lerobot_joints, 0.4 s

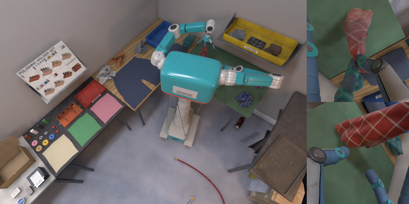R joints 32 86 -70 131 128 -11 7, 321 -208 1019, 27 81 -52, 96 -22 16, 36, tips 0 -25 123, 96 0 109, 0 25 123, -96 0 109. L joints 92 14 -57 83 -91 104 -105, 401 -47 1190, -1 -2 -100, -98 18 0, 0, tips 0 4 124, 81 0 120, 0 -4 127, -81 0 120. Torso joints 578. Base. Camera -792 -85 2350, 40 22 -89, 35 -93 -8
{"right_j1.pos": 32.4, "right_j2.pos": 85.9, "right_j3.pos": -69.5, "right_j4.pos": 131.0, "right_j5.pos": 128.3, "right_j6.pos": -10.9, "right_j7.pos": 6.7, "right_grip.pos": 29, "right_thumb_x.pos": 0.0, "right_thumb_y.pos": -24.6, "right_thumb_z.pos": 123.2, "right_index_x.pos": 95.9, "right_index_y.pos": 0.0, "right_index_z.pos": 108.9, "right_middle_x.pos": 0.0, "right_middle_y.pos": 25.0, "right_middle_z.pos": 123.4, "right_ring_x.pos": -95.9, "right_ring_y.pos": 0.0, "right_ring_z.pos": 108.9, "left_j1.pos": 91.7, "left_j2.pos": 14.5, "left_j3.pos": -57.3, "left_j4.pos": 82.6, "left_j5.pos": -91.0, "left_j6.pos": 104.4, "left_j7.pos": -104.5, "left_grip.pos": 0, "left_thumb_x.pos": 0.0, "left_thumb_y.pos": 3.9, "left_thumb_z.pos": 124.5, "left_index_x.pos": 81.4, "left_index_y.pos": 0.0, "left_index_z.pos": 119.7, "left_middle_x.pos": 0.0, "left_middle_y.pos": -4.3, "left_middle_z.pos": 127.1, "left_ring_x.pos": -80.8, "left_ring_y.pos": 0.0, "left_ring_z.pos": 120.1, "t1.pos": 578.4, "forward.pos": 0.0, "left.pos": 0.0, "turn_left.pos": 0.0}

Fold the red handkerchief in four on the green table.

{"right_j1.pos": 4.4, "right_j2.pos": 71.8, "right_j3.pos": -45.2, "right_j4.pos": 125.2, "right_j5.pos": 140.6, "right_j6.pos": -13.3, "right_j7.pos": -10.9, "right_grip.pos": 29, "right_thumb_x.pos": 0.0, "right_thumb_y.pos": -25.5, "right_thumb_z.pos": 123.3, "right_index_x.pos": 95.8, "right_index_y.pos": 0.0, "right_index_z.pos": 108.9, "right_middle_x.pos": 0.0, "right_middle_y.pos": 25.5, "right_middle_z.pos": 123.0, "right_ring_x.pos": -95.7, "right_ring_y.pos": 0.0, "right_ring_z.pos": 109.4, "left_j1.pos": 91.7, "left_j2.pos": 14.5, "left_j3.pos": -57.3, "left_j4.pos": 82.6, "left_j5.pos": -91.1, "left_j6.pos": 104.4, "left_j7.pos": -104.5, "left_grip.pos": 0, "left_thumb_x.pos": 0.0, "left_thumb_y.pos": -10.7, "left_thumb_z.pos": 115.3, "left_index_x.pos": 84.9, "left_index_y.pos": 0.0, "left_index_z.pos": 117.3, "left_middle_x.pos": 0.0, "left_middle_y.pos": 19.5, "left_middle_z.pos": 113.6, "left_ring_x.pos": -84.2, "left_ring_y.pos": 0.0, "left_ring_z.pos": 117.3, "t1.pos": 578.4, "forward.pos": 0.0, "left.pos": 0.0, "turn_left.pos": 0.0}
